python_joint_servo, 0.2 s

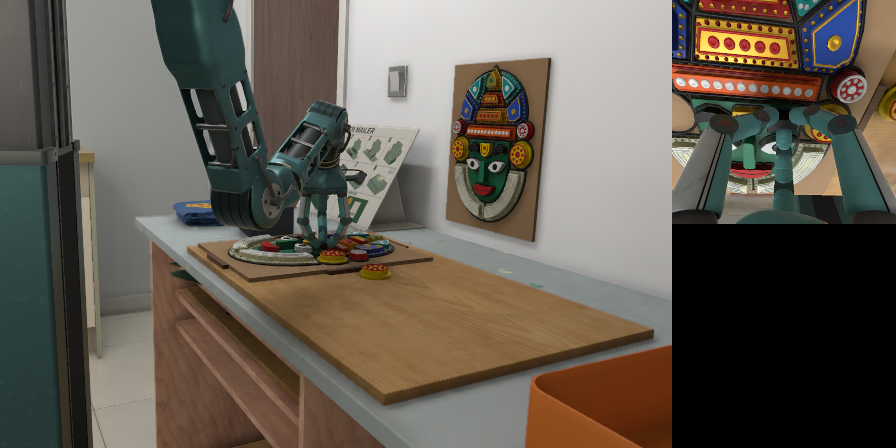R joints -47 17 107 19 -89 152, 345 334 52, 1 -3 -100, -17 -99 3, 15, tips 0 -16 153, 14 8 152, -14 8 153. Torso joints 654. Base. Camera 67 -801 302, 25 95 -18, 97 -25 3
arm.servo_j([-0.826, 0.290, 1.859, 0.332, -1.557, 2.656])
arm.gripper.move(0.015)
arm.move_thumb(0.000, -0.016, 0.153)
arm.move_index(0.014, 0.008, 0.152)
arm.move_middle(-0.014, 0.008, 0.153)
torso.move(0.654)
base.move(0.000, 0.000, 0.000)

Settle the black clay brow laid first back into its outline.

arm.servo_j([-0.824, 0.285, 1.850, 0.334, -1.543, 2.650])
arm.gripper.move(0.001)
arm.move_thumb(0.000, -0.012, 0.152)
arm.move_index(0.010, 0.005, 0.150)
arm.move_middle(-0.008, 0.004, 0.150)
